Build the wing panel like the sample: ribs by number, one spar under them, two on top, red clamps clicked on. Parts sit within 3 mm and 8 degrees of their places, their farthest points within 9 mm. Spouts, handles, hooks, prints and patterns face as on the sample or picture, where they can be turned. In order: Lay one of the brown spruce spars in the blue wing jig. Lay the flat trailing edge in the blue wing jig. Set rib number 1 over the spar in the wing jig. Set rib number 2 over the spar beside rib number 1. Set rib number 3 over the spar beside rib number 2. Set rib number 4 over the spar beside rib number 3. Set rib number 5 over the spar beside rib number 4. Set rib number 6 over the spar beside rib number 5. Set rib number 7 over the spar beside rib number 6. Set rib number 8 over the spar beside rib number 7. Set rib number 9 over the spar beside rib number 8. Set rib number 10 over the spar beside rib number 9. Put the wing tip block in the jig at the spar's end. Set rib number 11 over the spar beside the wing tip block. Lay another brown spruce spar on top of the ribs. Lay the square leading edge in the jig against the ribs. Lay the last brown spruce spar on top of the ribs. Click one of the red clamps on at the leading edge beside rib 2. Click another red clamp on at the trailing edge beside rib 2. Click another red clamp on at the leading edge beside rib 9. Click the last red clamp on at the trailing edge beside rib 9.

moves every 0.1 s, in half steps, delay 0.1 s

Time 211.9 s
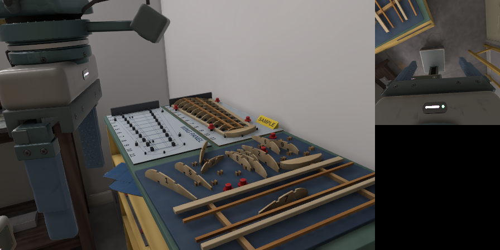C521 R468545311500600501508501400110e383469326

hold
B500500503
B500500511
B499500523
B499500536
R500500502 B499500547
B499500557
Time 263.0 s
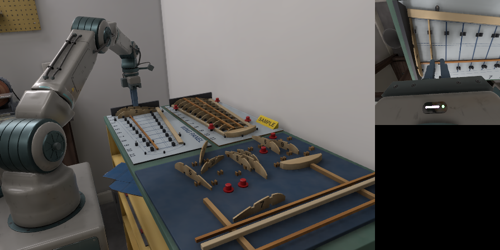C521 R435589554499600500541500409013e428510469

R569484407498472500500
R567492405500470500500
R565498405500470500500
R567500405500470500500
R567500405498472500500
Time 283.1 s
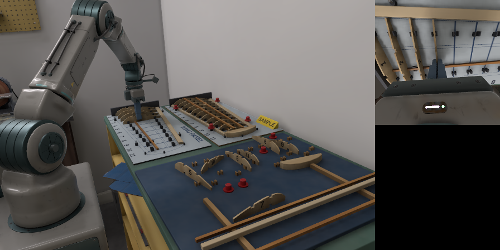C521 R440599536499600500537500407002e434500458

hold
hold
R500496498
R500486498
R503472496
R506450485500504500500
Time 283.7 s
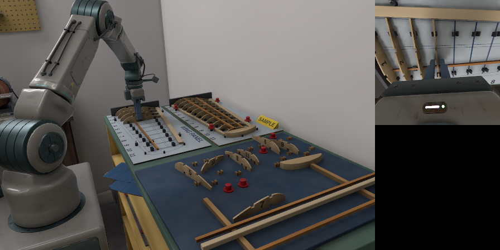C521 R440598536499600500537500407013e434499458

R513436468500510500500
R526442435500520500500
R538462409500528500500
R544480395500532500500
R545488391500534500500
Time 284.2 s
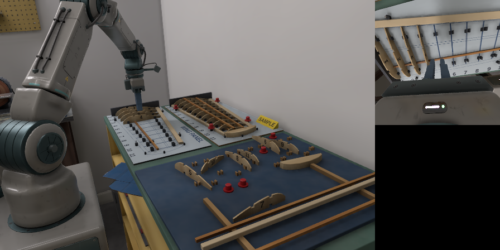C521 R445586525499600500525500403013e433488446

R545496391500534500500
R545498391498534500500
R545500391498532500500
R545500391500532500500
R545500391500534500500
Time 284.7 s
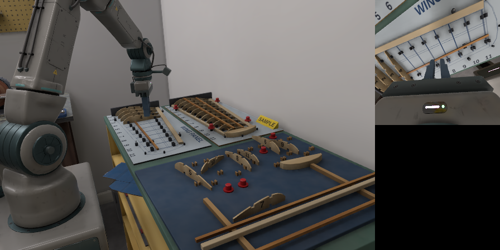C521 R457585497499600500496500400013e431477428

R545500391500534500500
R545500391498534500500
R545500391498534500500
R545500391498534500500
R545500391500532500500
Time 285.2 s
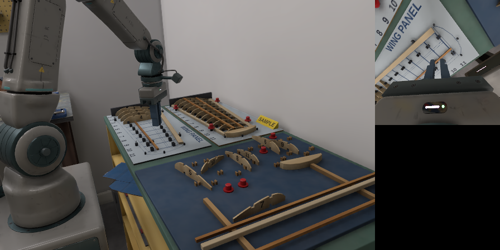C521 R468585470499600500466500406013e428471413

R545500391500532500500
R545500391500534500500
R545500391498534500500
R545500391498534500500
R545502391498532500500
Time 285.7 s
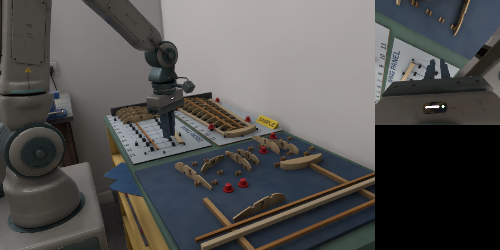C521 R480585442500600501440500420013e425469403

R544506393500532500500
R541512403500530500500
R533518416498526500500
R523522443498518500500
R513520470
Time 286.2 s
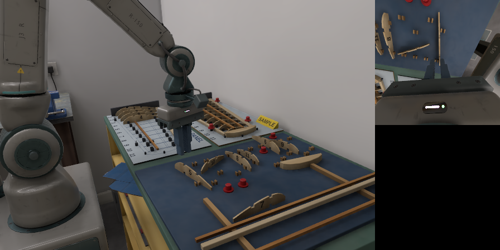C521 R490587417500600501421500438013e428469398

R506514489500504500500
hold
R500502500
hold
hold
hold
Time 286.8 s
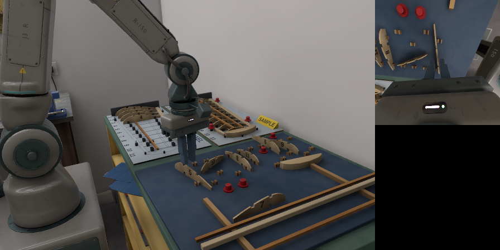C521 R492590413500600501418500442013e431469399

hold
R500518500
R500536500
R500540500
R500528500
R498516500
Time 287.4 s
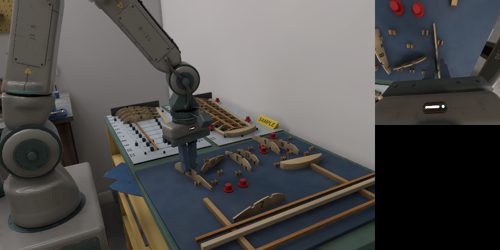C521 R492596413499600500418500442013e435471401

R500510502
R500506502
hold
hold
hold
R500500500500500500487
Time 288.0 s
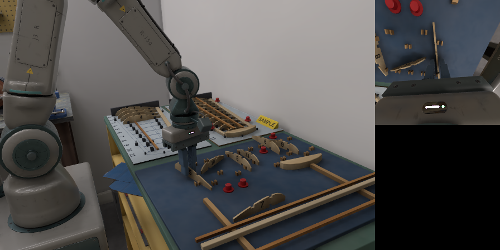C521 R492598413500600500418500442013e437471402

hold
hold
hold
R500498500
R500488500
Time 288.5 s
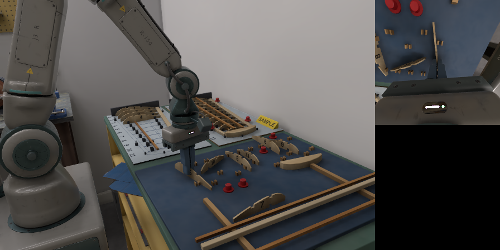C521 R492598413500600500418500442002e437471402

R500472500500498500500
R497452510500496500500
R488440526500490500500
R475446557500480500500
R465460584500472500500
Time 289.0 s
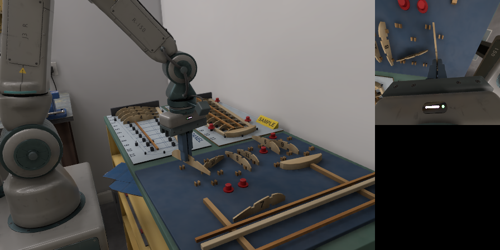C521 R490588417500600501421500438002e430469399

R461478599498468500500
R458490603500466500500
R456496605500464500500
R458498605502464502500
R458500605502464502500
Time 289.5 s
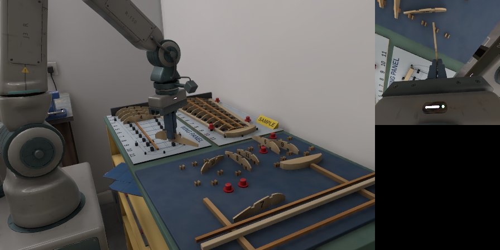C521 R480584442500600500443500418002e425468401

R458502603502464500500
R456500603500464500500
R456500605500466500500
R458500605502466500500
R458500605502464500500
